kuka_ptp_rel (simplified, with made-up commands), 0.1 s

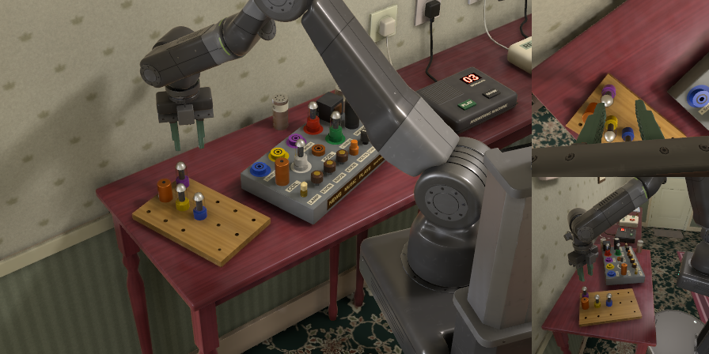R joints -45 52 70 0 58 55, 521 372 921, 0 -1 -100, -16 -99 1, 38. Torso joints 494. Camera -954 607 2025, 75 -20 -63, -28 -96 -3

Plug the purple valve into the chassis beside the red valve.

PTP_REL {A1 -0.45, A2 0.85, A3 -0.35, A4 -0.32, A5 -0.33, A6 0.22}
